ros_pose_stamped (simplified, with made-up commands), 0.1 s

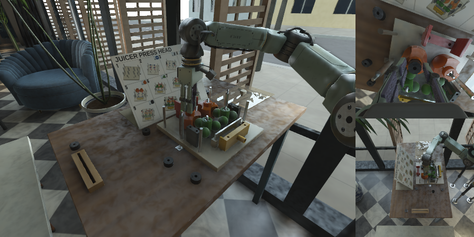R 672 71 114, 0 0 -100, 28 -96 0, 39. Base. Camera 272 478 422, 64 -55 -54, -66 -75 -1
pose: {position: {x: 0.6724, y: 0.0715, z: 0.1141}, orientation: {x: -0.990, y: -0.143, z: -0.001, w: 0.002}}
gripper: {position: 0.0395}
base: {forward: 0.0000, left: 0.0000, turn_left: 0.000}

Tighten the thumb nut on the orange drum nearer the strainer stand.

pose: {position: {x: 0.6725, y: 0.0717, z: 0.1140}, orientation: {x: -0.990, y: -0.139, z: -0.001, w: 0.002}}
gripper: {position: 0.0205}
